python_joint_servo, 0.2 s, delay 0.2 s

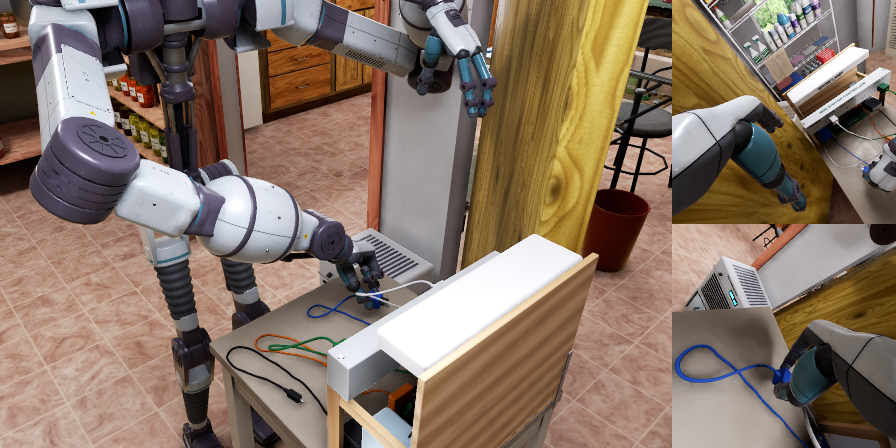R joints 87 19 -122 103 65 -15 -30, 484 176 56, 36 21 -91, -48 88 1, 11, tips 21 36 153, 24 78 155, 9 56 79. L joints 41 58 -5 135 61 -106 42, 500 336 480, 0 0 -100, -100 0 0, 119, tips 21 13 152, 30 -130 154, 6 -130 154. Torso joints 569. Camera 1244 -489 873, -68 51 -53, 60 80 0
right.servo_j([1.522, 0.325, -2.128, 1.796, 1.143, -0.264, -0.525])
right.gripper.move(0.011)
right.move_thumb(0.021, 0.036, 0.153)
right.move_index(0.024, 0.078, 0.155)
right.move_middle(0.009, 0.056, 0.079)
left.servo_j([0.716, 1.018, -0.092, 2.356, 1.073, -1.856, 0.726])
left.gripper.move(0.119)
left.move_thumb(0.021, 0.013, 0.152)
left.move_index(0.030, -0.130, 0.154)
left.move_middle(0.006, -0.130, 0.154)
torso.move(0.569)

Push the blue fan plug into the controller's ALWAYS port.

right.servo_j([1.469, 0.549, -1.931, 2.067, 0.886, -0.520, -0.258])
right.gripper.move(0.000)
right.move_thumb(0.023, 0.055, 0.148)
right.move_index(0.027, 0.059, 0.149)
right.move_middle(0.009, 0.055, 0.080)
left.servo_j([0.716, 1.019, -0.092, 2.354, 1.073, -1.856, 0.724])
